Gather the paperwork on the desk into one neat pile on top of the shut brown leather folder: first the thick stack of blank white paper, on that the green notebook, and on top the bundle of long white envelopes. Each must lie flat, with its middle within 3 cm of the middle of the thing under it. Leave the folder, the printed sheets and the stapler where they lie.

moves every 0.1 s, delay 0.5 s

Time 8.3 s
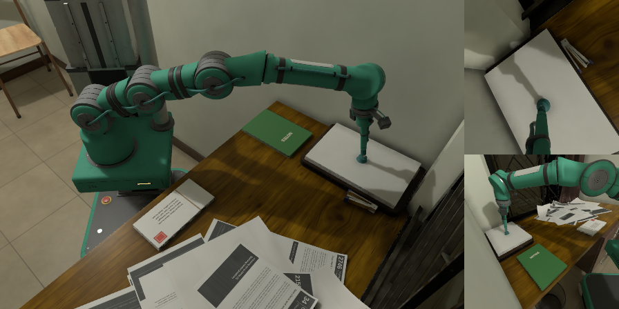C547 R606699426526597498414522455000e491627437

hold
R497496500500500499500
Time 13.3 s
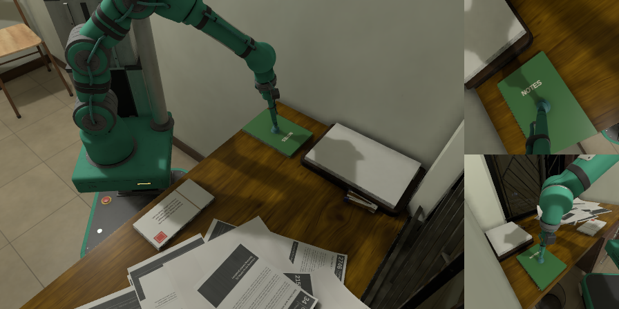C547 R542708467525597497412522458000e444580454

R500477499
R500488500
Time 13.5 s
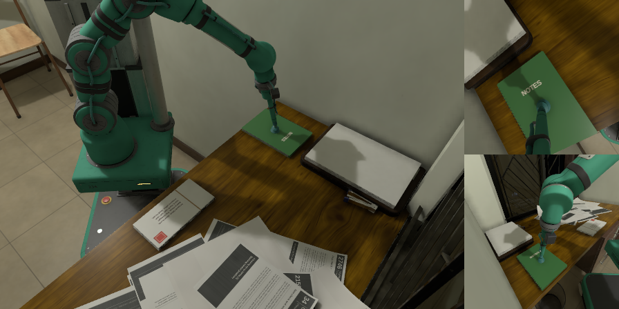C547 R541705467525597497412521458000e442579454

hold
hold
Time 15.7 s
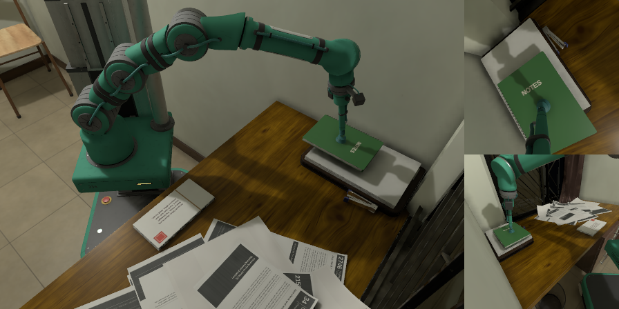C547 R592688434525597498412521457000e479606440

R508512495
R504509497
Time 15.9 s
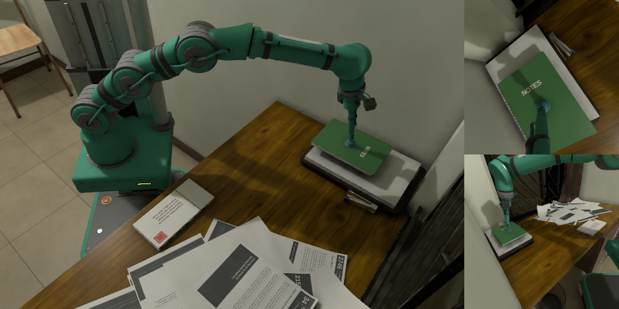C547 R598689430525597498412522457000e484614439

R501507499
R500503499
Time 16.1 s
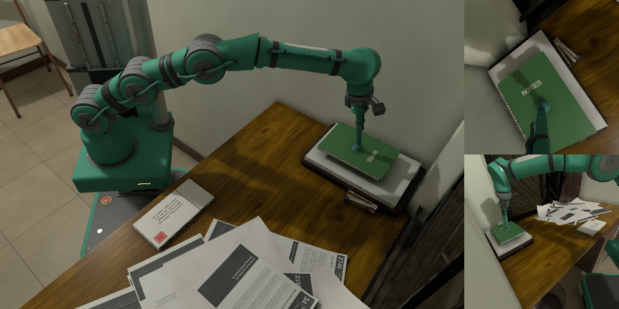C547 R602691427525597498412522457000e488621437

R500503500500500500530
hold
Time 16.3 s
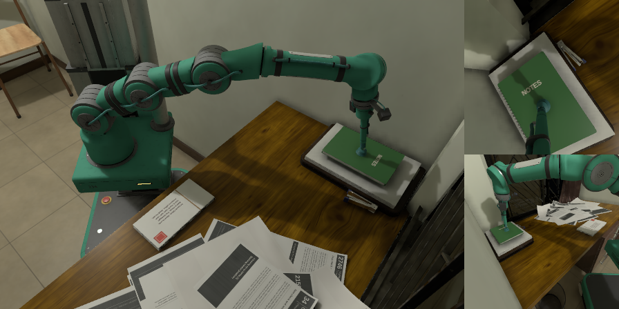C547 R605694426525597498412522457000e490625437

hold
hold
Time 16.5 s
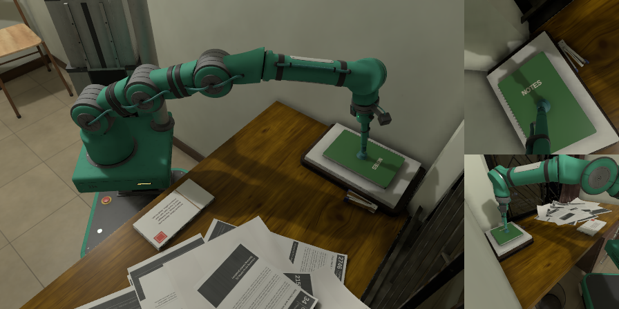C547 R605696425525597498412522457000e490625437

hold
hold
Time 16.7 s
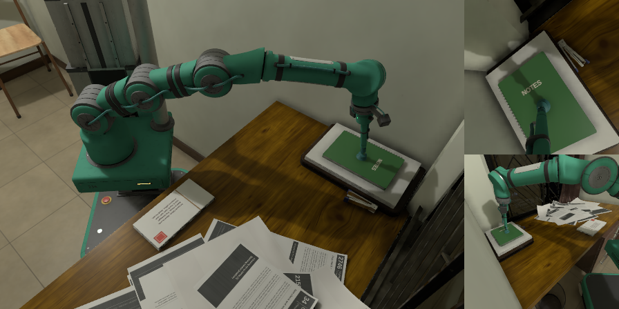C547 R605696425526597498413522457000e490625437

hold
hold
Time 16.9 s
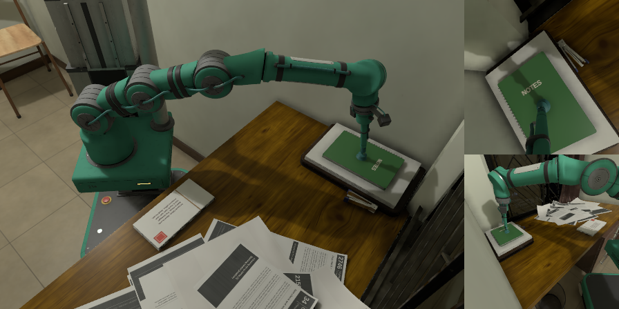C547 R605696425525597498412522457000e490626437

R497494500500501498500
R495488500500502497500
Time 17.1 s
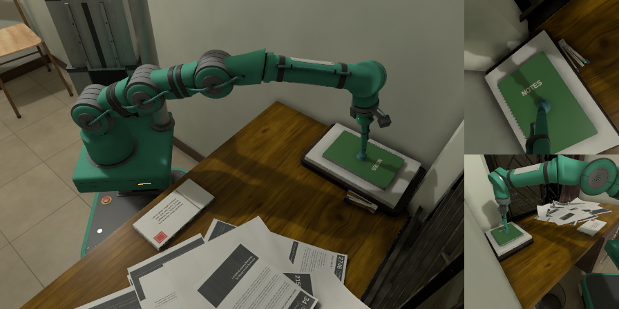C547 R606697425525597498412522457040e490626437

R492482500500503496500
R490481499500504494500
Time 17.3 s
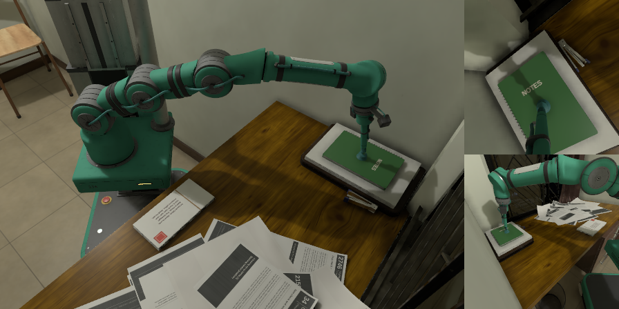C547 R606697425525597498412522457040e490625437

R489478499500504493500
R487480499500504494500
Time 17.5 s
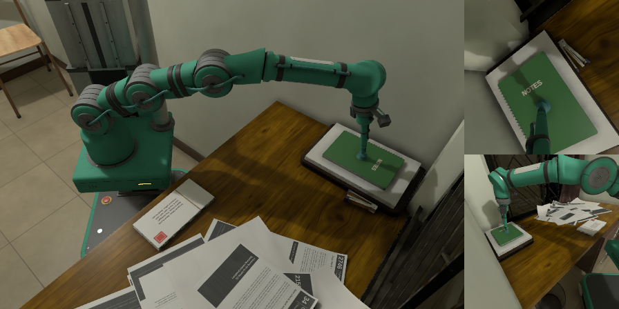C547 R606697425526597498412522457040e489623437

R483485498500504494500
R479488496501505493500
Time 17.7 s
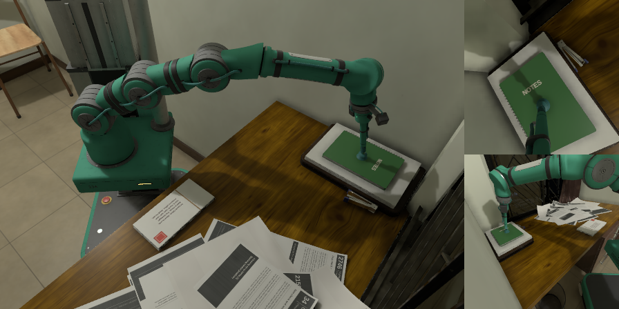C547 R605694426528596497412524458040e487620437

R478490496501505493500
R477491496501505493500
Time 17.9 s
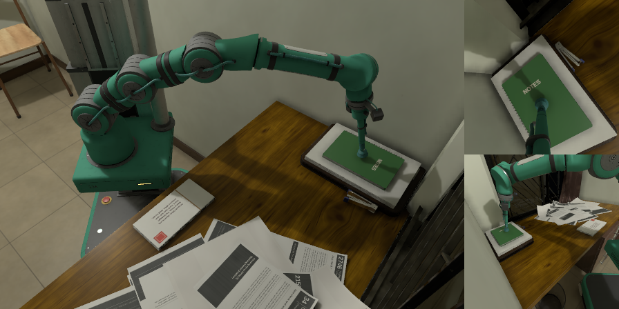C547 R602689425533594496412529462040e479607438

R474493495501506492500
R471495494502506492500
